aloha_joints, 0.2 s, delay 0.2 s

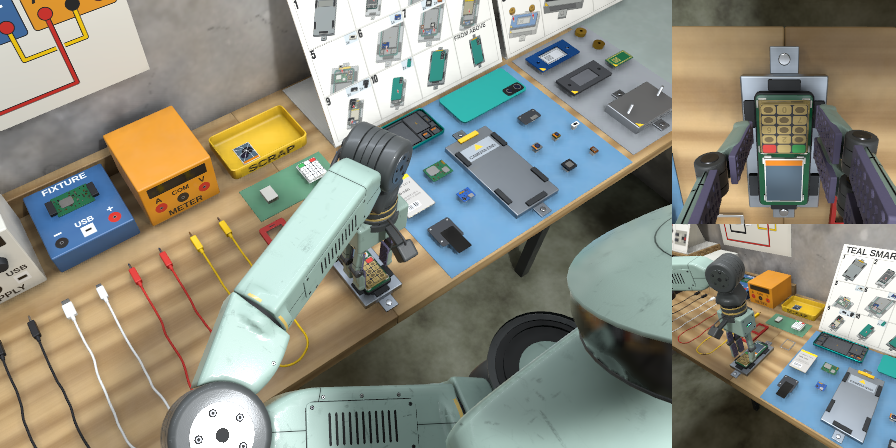R joints -73 106 69 135 63 93 114, 532 1 850, 0 0 -100, 0 100 0, 46. Torso joints 530. Base. Camera 146 309 1648, 49 -31 -81, -56 -83 -2
[-1.269, 1.856, 1.196, 2.357, 1.104, 1.621, 1.984, 0.39, 0.530, 0.000, 0.000, 0.000]

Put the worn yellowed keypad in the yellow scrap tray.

[-1.269, 1.845, 1.217, 2.370, 1.127, 1.609, 1.980, 0.39, 0.530, 0.000, 0.000, 0.000]
